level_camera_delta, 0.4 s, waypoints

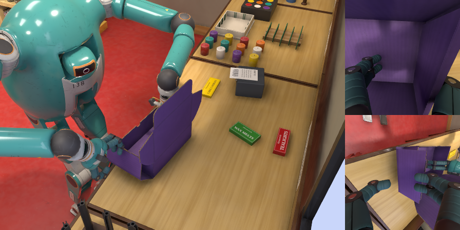R -187 821 677, 35 82 45, 44 -57 69, 44, tips 0 -31 130, 12 30 131, -12 30 131. L -15 915 886, 2 100 -5, 58 3 81, 90, tips 0 54 146, 12 -53 147, -12 -53 147. Base. Camera 933, 0 68 73, 100 1 0

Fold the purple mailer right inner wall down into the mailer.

R508543512522499484501t500499500i500500500m500500500 L501509503503500498497t500501500i500507501m500500500 B500500500
